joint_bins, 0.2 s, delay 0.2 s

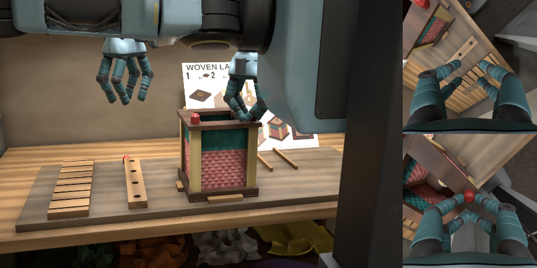R joints 103 -4 -97 99 -78 80 52, 308 112 210, 0 0 -100, -66 -75 0, 13, tips 19 -15 130, 19 14 130, -19 6 127, -19 -6 127. L joints 73 97 -62 131 99 -97 -6, 330 364 255, 0 0 -100, -75 66 0, 30, tips 18 23 131, 19 -23 131, -19 -23 131, -19 23 131. Torso joints 732. Base. Camera -502 333 414, 95 -14 -28, -15 -99 0

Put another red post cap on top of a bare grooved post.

128 128 128 128 128 128 128 45 128 128 128 128 129 128 128 134 130 128 122 130 128 128 128 128 128 128 128 68 128 128 128 128 128 128 128 128 128 128 128 128 128 128 128 128
